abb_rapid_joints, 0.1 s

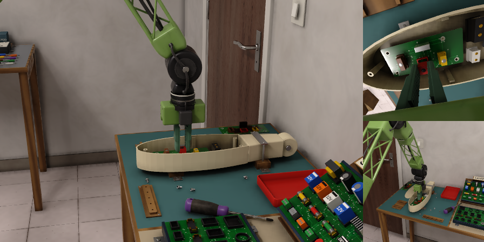R joints 4 40 108 0 32 85, 819 -52 858, 0 0 -100, 100 1 0, 16. Torso joints 594. Base. Camera 583 -1248 1414, 18 92 -36, 98 -19 0
MoveAbsJ [4.0,40.5,108.2,0.2,31.5,85.2], vmax, fine, tool0;
g_MoveTo 16.4;
Set_torso [593.6];
Set_base [0.0,0.0,0.0];

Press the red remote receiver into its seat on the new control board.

g_MoveTo 0.0;
